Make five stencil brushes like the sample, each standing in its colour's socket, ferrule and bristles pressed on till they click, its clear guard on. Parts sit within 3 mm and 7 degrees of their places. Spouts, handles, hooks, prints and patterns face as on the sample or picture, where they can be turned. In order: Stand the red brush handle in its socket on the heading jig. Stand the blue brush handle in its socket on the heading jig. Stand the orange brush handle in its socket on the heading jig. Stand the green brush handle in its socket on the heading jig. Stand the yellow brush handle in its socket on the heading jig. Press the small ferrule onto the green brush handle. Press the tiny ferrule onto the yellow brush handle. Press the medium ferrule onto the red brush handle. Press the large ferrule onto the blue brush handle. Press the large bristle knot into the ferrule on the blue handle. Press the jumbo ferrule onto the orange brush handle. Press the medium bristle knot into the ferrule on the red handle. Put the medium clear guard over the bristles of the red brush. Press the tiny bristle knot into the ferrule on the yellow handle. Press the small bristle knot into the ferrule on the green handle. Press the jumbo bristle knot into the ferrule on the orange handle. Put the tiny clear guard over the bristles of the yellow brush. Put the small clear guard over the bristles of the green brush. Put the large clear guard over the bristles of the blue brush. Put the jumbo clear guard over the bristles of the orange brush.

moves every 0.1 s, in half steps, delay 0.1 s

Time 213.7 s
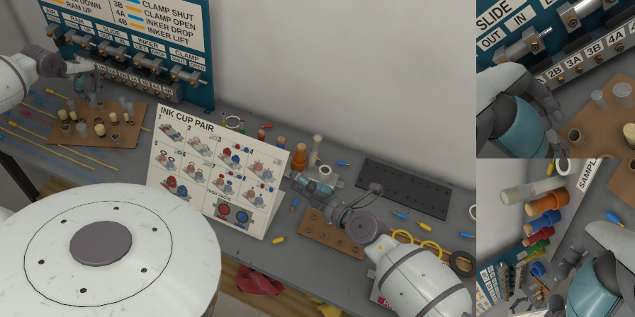C553 R539718405418474551504586550012t524536633i526580636m509555593e623689258 L374745507500600499464499407030t521467653i534417655m509417655e319664382

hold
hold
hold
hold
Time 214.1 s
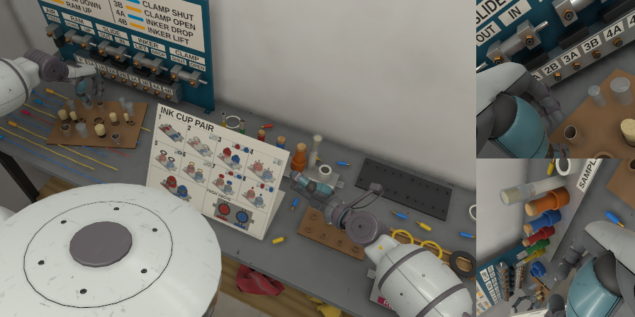C553 R539718405418474551504586550012t524536633i526580636m509555593e623689258 L374745507500600499464499407030t521467653i534417655m509417655e319664382

L509504504
L519510506
L519518506
L511524505
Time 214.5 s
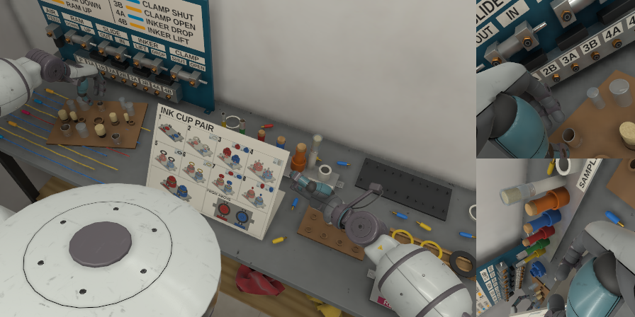C553 R539718405418474551504586550012t524536633i526580636m509555593e623689258 L377747508500600499464499407030t521467653i534417655m509417655e321663384

L506530502
L502532501
L500532500
L500526500
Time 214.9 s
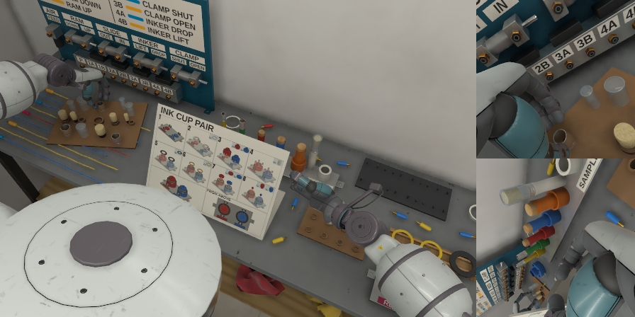C553 R539718405418474551504586550012t524536633i526580636m509555593e623689258 L377754508500600499464499407030t521467653i534417655m509417655e322663387

L500514500
hold
L500500500
hold
Lt500499500i500501500m500502500
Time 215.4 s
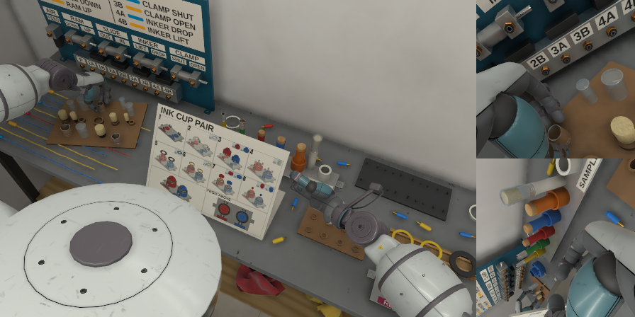C553 R539718405418474551504586550012t524536633i526580636m509555593e623689258 L377756508500600499464499407030t521467653i534417654m509417655e322663387

Lt500496500i500505500m500505500
Lm500505500
Lt500496500i500505500m500505500
Lt500497500i500505500m500505500
Lt500497500i500505500m500505500
